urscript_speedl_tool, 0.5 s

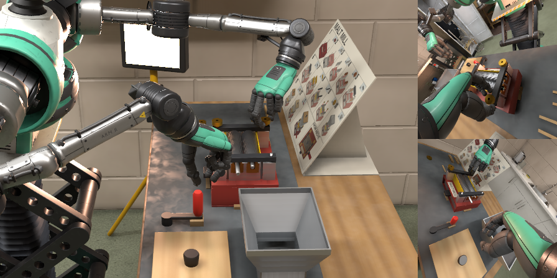R -7 656 1029, 0 100 0, 80 0 60, 18, tips 15 31 124, 23 63 125, 6 64 125, -10 40 66, -21 39 60. L 137 709 1372, -1 100 -2, 68 2 73, 27, tips 14 -26 124, 25 -67 125, 5 -69 125, -10 -42 57, -22 -41 52. Base. Camera 858, 0 49 87, 100 0 0

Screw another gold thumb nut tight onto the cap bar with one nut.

speedl(in_tool([0.000, 0.000, 0.000, 0.00, 0.00, 0.00]), a=5) # right
rq_move(206) # right
set_thumb([0.000, 0.000, 0.000]) # right
set_index([0.000, 0.000, 0.000]) # right
set_middle([0.000, 0.000, 0.000]) # right
set_ring([0.000, 0.000, 0.000]) # right
set_little([0.000, 0.000, 0.000]) # right
speedl(in_tool([-0.001, 0.000, 0.001, 0.00, -0.01, -0.76]), a=5) # left
rq_move(171) # left
set_thumb([0.000, 0.000, 0.000]) # left
set_index([-0.002, -0.002, 0.000]) # left
set_middle([0.000, 0.000, 0.000]) # left
set_ring([0.000, 0.002, 0.010]) # left
set_little([0.002, 0.002, 0.008]) # left
set_base([0.000, 0.000, 0.000])
